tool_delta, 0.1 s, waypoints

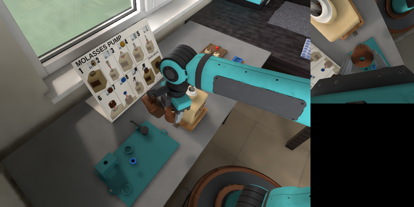R 63 559 386, -1 100 0, 47 0 -88, 56. Camera 725, 0 79 61, 100 0 0

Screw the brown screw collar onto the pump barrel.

R524490468500501436490
